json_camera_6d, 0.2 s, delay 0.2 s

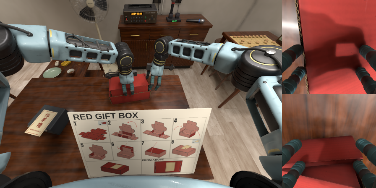R 62 -67 626, -17 62 77, 10 78 -61, 74, tips 18 -45 131, 19 45 131, -19 45 131, -19 -45 131. L -71 -42 591, -3 46 89, -18 -88 44, 76, tips 19 49 131, 19 -43 131, -19 -44 131, -19 49 131. Base. Head 0 53. Camera 545, 0 -60 -80
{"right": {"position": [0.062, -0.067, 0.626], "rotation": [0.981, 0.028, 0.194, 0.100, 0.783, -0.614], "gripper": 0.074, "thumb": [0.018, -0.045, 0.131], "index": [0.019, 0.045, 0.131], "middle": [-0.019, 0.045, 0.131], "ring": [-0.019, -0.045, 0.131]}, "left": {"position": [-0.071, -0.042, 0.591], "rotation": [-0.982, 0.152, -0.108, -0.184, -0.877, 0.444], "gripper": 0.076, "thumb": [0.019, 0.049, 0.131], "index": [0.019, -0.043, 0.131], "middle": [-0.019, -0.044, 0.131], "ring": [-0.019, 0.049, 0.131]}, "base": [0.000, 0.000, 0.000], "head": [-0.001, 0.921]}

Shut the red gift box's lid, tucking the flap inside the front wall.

{"right": {"position": [0.063, -0.063, 0.633], "rotation": [0.982, 0.014, 0.186, 0.102, 0.794, -0.599], "gripper": 0.074, "thumb": [0.019, -0.045, 0.131], "index": [0.019, 0.045, 0.131], "middle": [-0.019, 0.043, 0.132], "ring": [-0.019, -0.045, 0.131]}, "left": {"position": [-0.065, -0.008, 0.581], "rotation": [-0.982, 0.150, -0.111, -0.186, -0.838, 0.513], "gripper": 0.053, "thumb": [0.019, 0.036, 0.131], "index": [0.019, -0.031, 0.131], "middle": [-0.019, -0.031, 0.131], "ring": [-0.019, 0.031, 0.131]}, "base": [0.000, 0.000, 0.000], "head": [-0.002, 0.921]}
